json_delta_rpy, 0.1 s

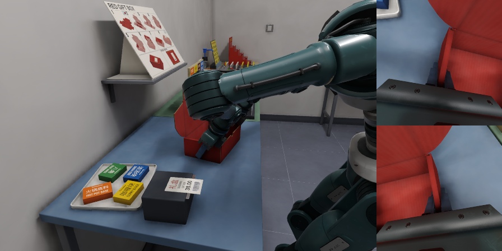R 483 -65 30, 54 4 -84, 7 -100 1, 9. L 473 145 21, 51 4 -86, 8 -100 0, 9. Base. Camera 67 802 453, 53 -76 -38, -83 -55 -4

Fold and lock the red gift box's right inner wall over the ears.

{"right": {"grip": 0.04}, "left": {"grip": 0.00}}
